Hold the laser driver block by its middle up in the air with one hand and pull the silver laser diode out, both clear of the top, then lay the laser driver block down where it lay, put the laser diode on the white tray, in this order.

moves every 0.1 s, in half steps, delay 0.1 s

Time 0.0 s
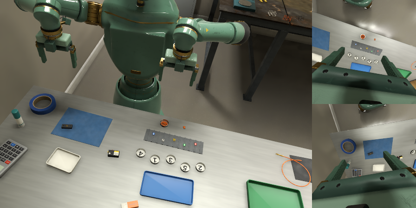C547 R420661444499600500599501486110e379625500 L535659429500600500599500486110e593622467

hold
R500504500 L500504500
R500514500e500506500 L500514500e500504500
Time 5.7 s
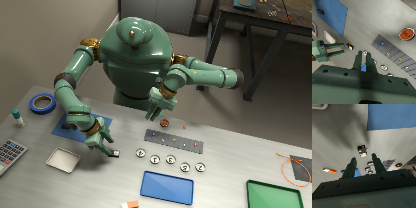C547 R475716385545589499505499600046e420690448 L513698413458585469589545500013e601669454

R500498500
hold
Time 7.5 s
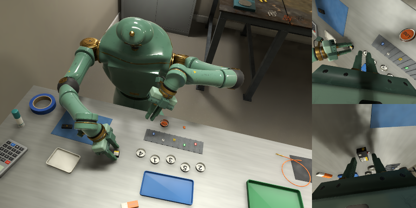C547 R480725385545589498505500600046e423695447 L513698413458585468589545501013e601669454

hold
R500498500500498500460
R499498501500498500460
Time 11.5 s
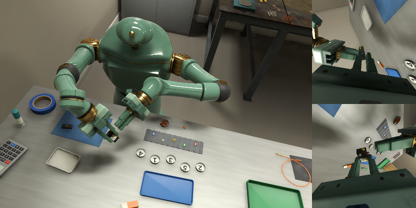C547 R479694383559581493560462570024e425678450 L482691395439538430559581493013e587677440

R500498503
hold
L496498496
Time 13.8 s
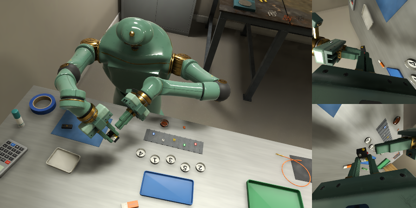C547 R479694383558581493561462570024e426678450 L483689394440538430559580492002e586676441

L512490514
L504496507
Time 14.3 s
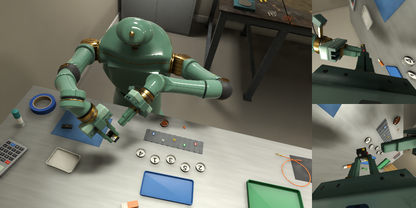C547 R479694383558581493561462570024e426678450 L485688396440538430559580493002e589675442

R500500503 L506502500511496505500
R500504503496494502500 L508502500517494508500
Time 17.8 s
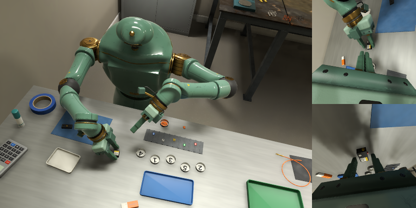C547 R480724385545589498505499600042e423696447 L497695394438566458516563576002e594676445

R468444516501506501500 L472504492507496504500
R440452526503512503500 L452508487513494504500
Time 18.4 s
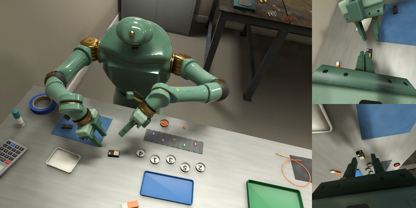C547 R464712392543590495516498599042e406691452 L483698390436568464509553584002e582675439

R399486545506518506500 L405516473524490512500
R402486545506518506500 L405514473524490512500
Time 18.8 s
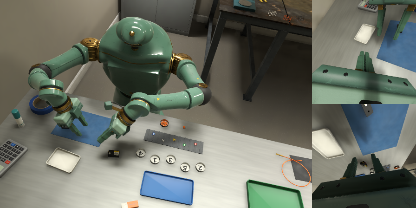C547 R443709401539592492531495595042e388690461 L463702384433569473499536593002e562678433

R424490533504514504500 L407512473522488512500
R437490529504512504500 L414510474522490512500
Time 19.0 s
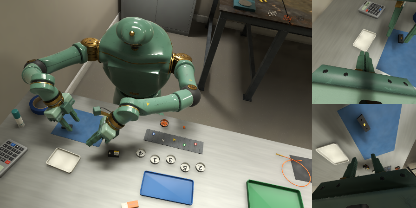C547 R434708405538592492537494593042e382689466 L453704381431569477495527596002e550680432

R448492525503510503500 L423508477519492512500
R468496516503506503500 L440518482513492510500
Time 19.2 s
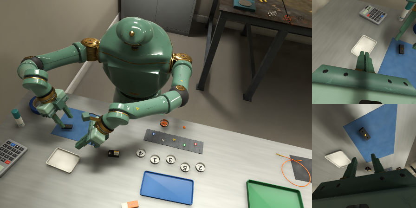C547 R427706408536593491541493591042e378688471 L444705378430568480491518598002e538682433

R487496507 L459530488509494505500
L477534492
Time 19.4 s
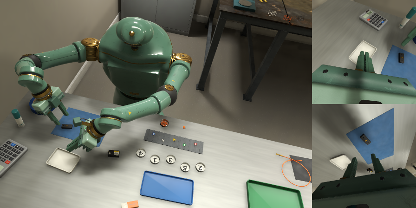C547 R423706410535593491544493590042e375688473 L437707377428567483488512599002e528684435

L491532497501498501500
L500522500
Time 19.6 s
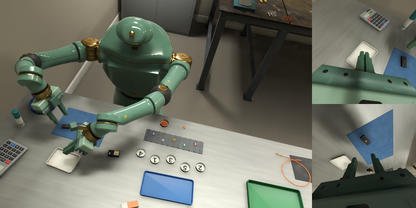C547 R423706410535593491544492590042e375687473 L434711376427567484487510599002e523687437

L503508500
hold
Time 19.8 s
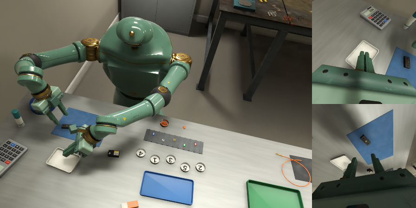C547 R423706410535593491544492590042e375687473 L434714375427566483486509599002e523688436

hold
L501512501
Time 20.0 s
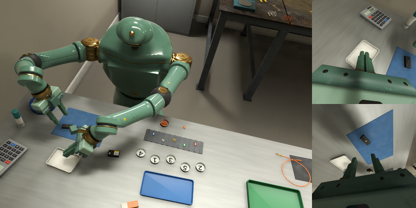C547 R423706410535593491544492590042e375687473 L434714375427566483486509599002e523689436

L501526501
R499500501 L500532500
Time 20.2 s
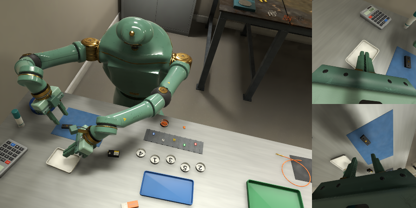C547 R423706410535593491544492590042e375687473 L434715375427566483486509599002e524689436

L499528501
L501522501
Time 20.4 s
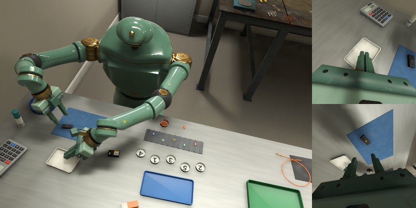C547 R423706410535593491544492590042e375688473 L434719375427566483486509599002e524691435

R501498501 L501516501
L501508501
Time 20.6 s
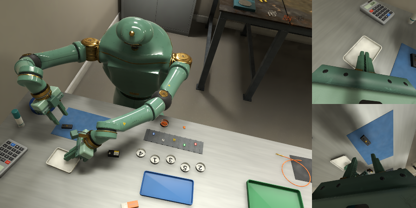C547 R423706410535593491544492590042e375688473 L434722375427566483486509599002e525693435

hold
hold
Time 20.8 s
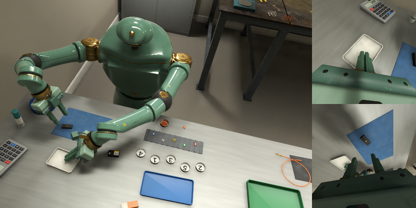C547 R423706410535593491544492590042e375688473 L434723375427566483486509599002e525693435

L500498503500500500511
hold
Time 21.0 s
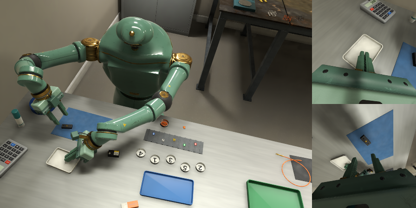C547 R423706410535593491544492590042e375688473 L434723375427566483486509599002e525693435

hold
hold
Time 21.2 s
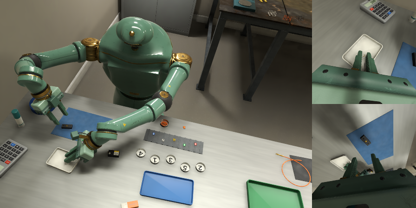C547 R423706410535593491544492590042e375688473 L434723375427566483486509599013e525694435

L504492501e504488498
L510480504
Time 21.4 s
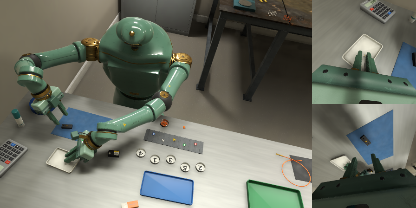C547 R423706410535593491544492590042e375688473 L434723376427566483486509599013e525693435

L517468505
L523458508
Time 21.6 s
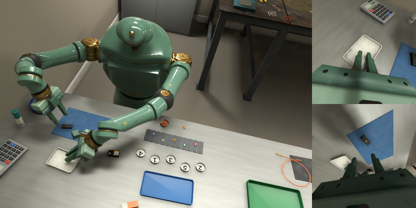C547 R423706410535593491544492590042e375688473 L435721376427566483486509599013e527691434

L526452508
L527448506
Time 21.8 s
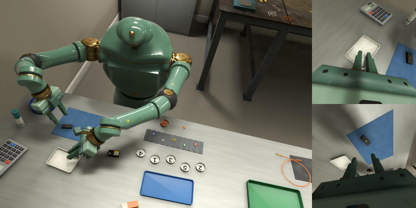C547 R423706410535593491544492590042e375688473 L438716376427566483486510598013e530689434

L524454506
L520458508
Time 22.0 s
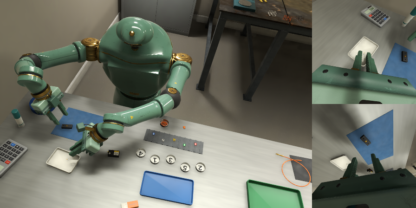C547 R423706410535593491544492590042e375688473 L440711377427566483486510598013e533686433

L514470505
L507486504
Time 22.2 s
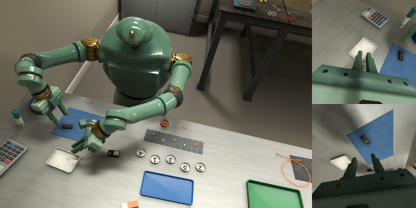C547 R423706410535593491544492590042e375688473 L442707377427566483486510598013e536684433

hold
hold
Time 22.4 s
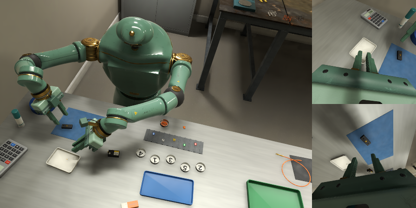C547 R423706410535593491544492590042e375688473 L443706378427566483486510599013e537683433

hold
hold
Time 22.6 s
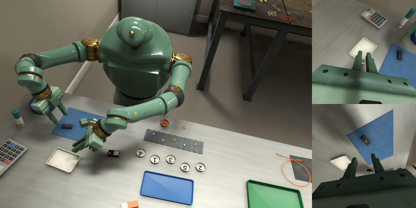C547 R423706410535593491544492590042e375688473 L443706377427566483486510599013e537683433

hold
hold
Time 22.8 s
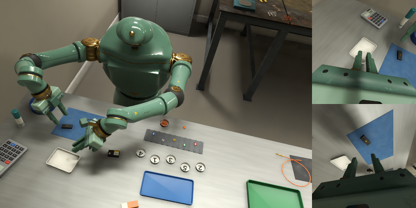C547 R423706410535593491544492590042e375688473 L443706377427566483486510599013e537683433

hold
hold
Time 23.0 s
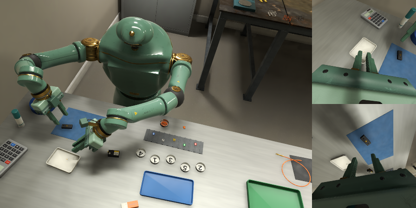C547 R423706410535593491544492590042e375688473 L443706377427566483486510599013e537683433

done
